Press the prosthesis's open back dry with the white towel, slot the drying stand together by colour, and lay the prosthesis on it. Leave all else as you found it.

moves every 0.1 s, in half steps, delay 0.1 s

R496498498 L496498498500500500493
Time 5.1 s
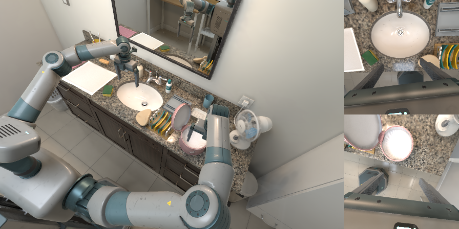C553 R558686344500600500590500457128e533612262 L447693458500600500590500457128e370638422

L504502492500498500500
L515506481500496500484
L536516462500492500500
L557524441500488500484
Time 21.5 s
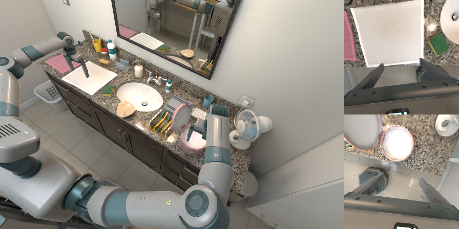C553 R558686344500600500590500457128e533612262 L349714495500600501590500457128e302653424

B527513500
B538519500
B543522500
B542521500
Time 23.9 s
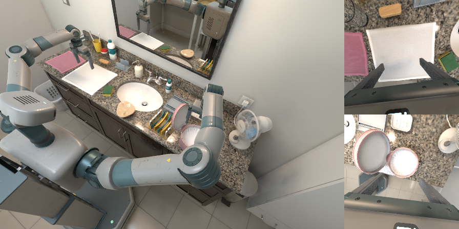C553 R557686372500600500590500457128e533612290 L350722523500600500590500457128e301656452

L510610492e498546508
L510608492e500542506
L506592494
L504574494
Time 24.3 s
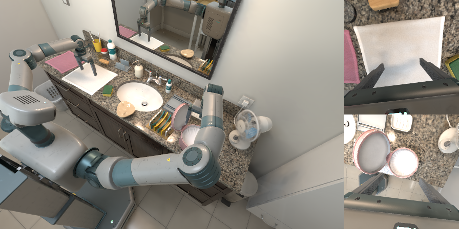C553 R557686372500600500590500457128e533612290 L351737522500600500590500457128e301663453

L502550498
L500534498
L498518498
L498508498
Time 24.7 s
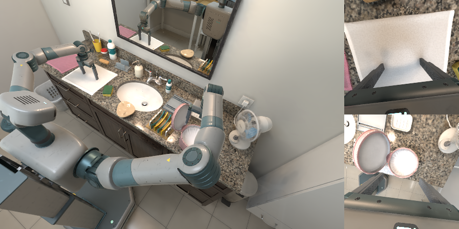C553 R557686372500600500590500457128e533612290 L351744522500600500590500457128e301666453

hold
hold
L498504498500500500490
L498506496500500500490
L498506496500500500490
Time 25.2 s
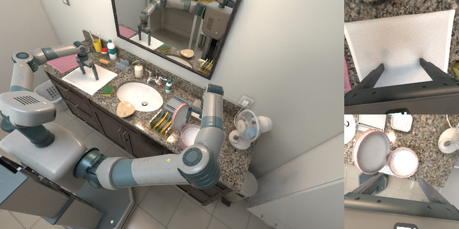C553 R557686372500600500590500457128e533612290 L352744522500600501590500457118e300666453

hold
hold
L498504496500500500490
L496504496500500500490
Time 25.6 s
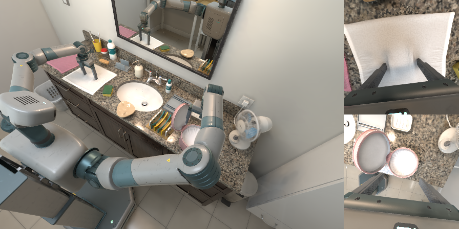C553 R557686372500600500590500457128e533612290 L352744521500600501590500457099e300666453

L496504496500500500497
hold
hold
hold
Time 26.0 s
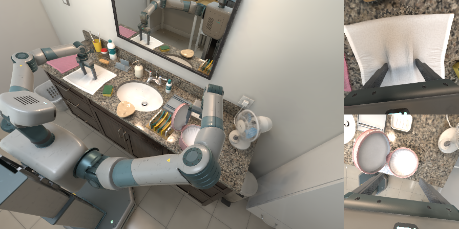C553 R557686372500600500590500457128e533612290 L351744521500600501590500457099e300666453

hold
hold
L498504496498500500490
L498504496498500500490
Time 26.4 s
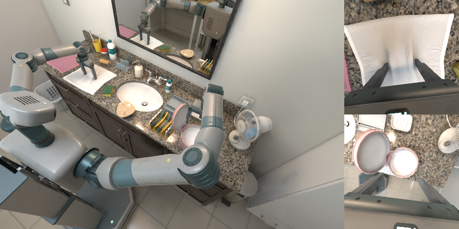C553 R557686372500600500590500457128e533612290 L351744521500600501590500457086e300666453

L498504496498500500497
hold
hold
hold
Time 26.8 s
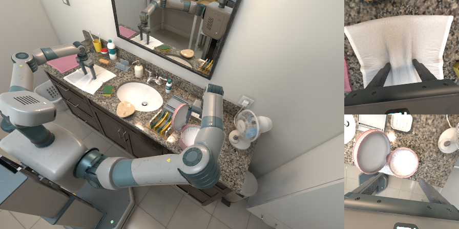C553 R557686372500600500590500457128e533612290 L351744521500600501590500457083e300666453

L498504496500500502490
hold
L498504496500500500497
hold
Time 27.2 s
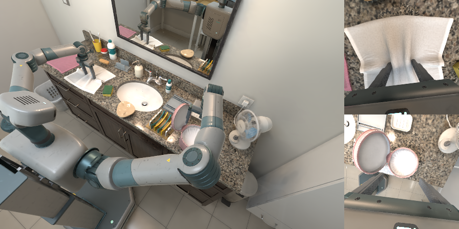C553 R557686372500600500590500457128e533612290 L351744521500600501590500457070e300666453

L498504496500500500490
hold
L498504496
hold
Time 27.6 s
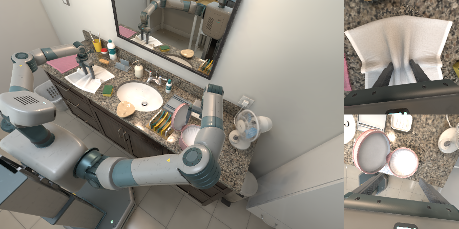C553 R557686372500600500590500457128e533612290 L351744521500600501590501457061e300666453

hold
L498504496498500500500
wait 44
L498504496500500500490
L498504496500500500490
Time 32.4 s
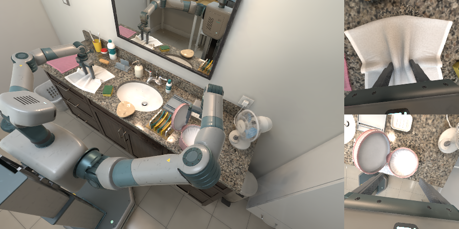C553 R557686372500600500590500457128e533612290 L351744521500600501590500457060e300666453

L496504496500500500497
hold
hold
L498504496
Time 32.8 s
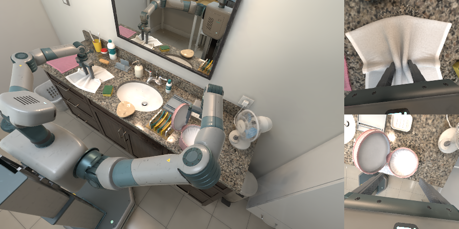C553 R557686372500600500590500457128e533612290 L351744521500600501590500457048e299666453

L498504496498500500490
L498504496498500500490
L498504496498500500497
hold
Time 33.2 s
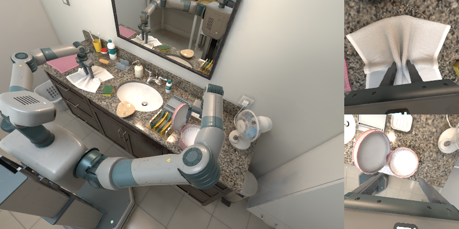C553 R557686372500600500590500457128e533612290 L351744521500600500590500457035e299666453

hold
hold
L498504496500500502490
hold
L498504496500500500497
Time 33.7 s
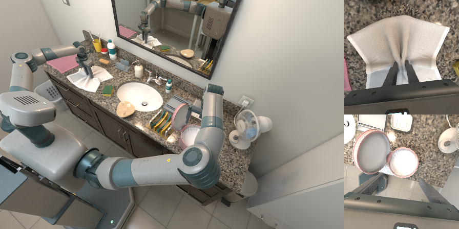C553 R557686372500600500590500457128e533612290 L351744521500600501590500457027e299666453

hold
L498504496500500500490
L498504496500500500490
L498504496500500500492
